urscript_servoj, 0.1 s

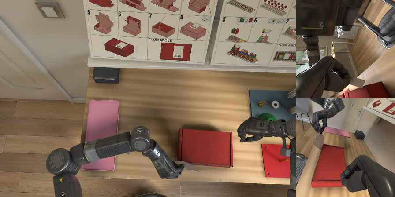R joints 86 39 -58 57 109 -97 -49, 564 -247 173, -26 9 -96, 25 97 2, 0, tips 14 39 124, 21 48 125, 4 49 125, -13 51 122, -28 53 110. L joints 77 37 -67 107 120 -69 -110, 397 -4 149, 25 -62 -74, 92 39 -2, 0, tips 15 -43 124, 22 -53 125, 4 -52 125, -13 -48 121, -28 -50 109. Torso joints 208. Base. Camera 309 81 1163, 32 8 -94, 23 -97 -1
servoj([1.5066, 0.6773, -1.0147, 0.9942, 1.9070, -1.6845, -0.8575]) # right
rq_move(255) # right
set_thumb([0.014, 0.039, 0.124]) # right
set_index([0.021, 0.048, 0.125]) # right
set_middle([0.004, 0.049, 0.125]) # right
set_ring([-0.013, 0.051, 0.122]) # right
set_little([-0.028, 0.053, 0.110]) # right
servoj([1.3448, 0.6509, -1.1771, 1.8652, 2.0944, -1.2065, -1.9144]) # left
rq_move(255) # left
set_thumb([0.015, -0.043, 0.124]) # left
set_index([0.022, -0.053, 0.125]) # left
set_middle([0.004, -0.052, 0.125]) # left
set_ring([-0.013, -0.048, 0.121]) # left
set_little([-0.028, -0.050, 0.109]) # left
set_torso([0.208])
set_base([0.000, 0.000, 0.0000])

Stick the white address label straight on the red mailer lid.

servoj([1.5070, 0.6768, -1.0149, 0.9932, 1.9067, -1.6847, -0.8576]) # right
set_thumb([0.014, 0.042, 0.122]) # right
set_index([0.021, 0.050, 0.125]) # right
servoj([1.3364, 0.6559, -1.1701, 1.8685, 2.0984, -1.1839, -1.8993]) # left
rq_move(254) # left
set_thumb([0.016, -0.051, 0.121]) # left
set_index([0.021, -0.047, 0.123]) # left
set_middle([0.005, -0.049, 0.123]) # left
set_little([-0.028, -0.051, 0.109]) # left
set_base([0.000, 0.000, 0.0003])
